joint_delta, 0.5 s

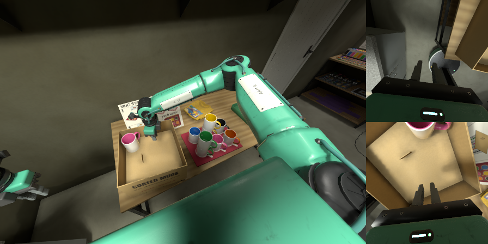R joints 93 20 -111 99 -90 69 12, 544 -30 246, 0 0 -100, 92 -39 0, 17. L joints -48 99 36 129 87 -77 45, 408 405 311, 0 0 -100, 1 -100 0, 26. Torso joints 810. Base. Head -22 48. Camera 129 -27 799, 62 -25 -75, -37 -93 0

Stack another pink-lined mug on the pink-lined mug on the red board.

R493443510436514506271500 L490498512500499497500500 B500500500
